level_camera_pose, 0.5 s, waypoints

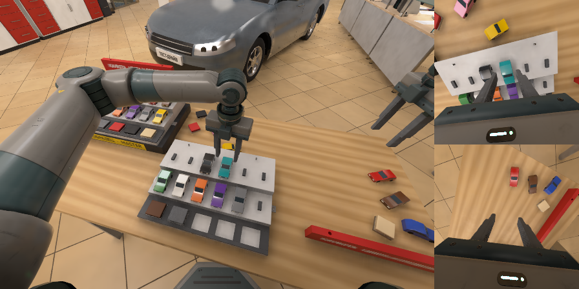R 515 367 370, -1 100 0, 1 0 -100, 64. L 34 465 366, 0 100 0, 94 0 -34, 54. Base. Head 0 48. Camera 599, 0 75 67, 100 0 0
R629592343499600500501500400064 L508616342500600500594500466054 B500500500 E500500

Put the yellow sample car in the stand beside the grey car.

L513617363500600500547500412060 B500499500 E499500
